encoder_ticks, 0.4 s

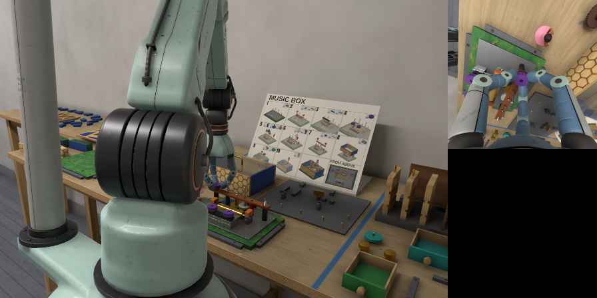R joints -30 34 109 -3 33 36, 411 238 76, 0 0 -100, 100 -6 0, 18, tips 0 -19 146, 13 10 145, -14 9 145. Torso joints 322. Base. Camera -289 -337 466, 75 59 -30, 62 -78 1
1709,2434,3292,2010,2428,2459,18,0,-19,146,13,10,145,-14,9,145,322,0,0,2048

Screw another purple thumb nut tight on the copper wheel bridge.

1707,2432,3292,2010,2430,2372,26,0,-23,146,16,11,145,-17,11,146,322,0,0,2048
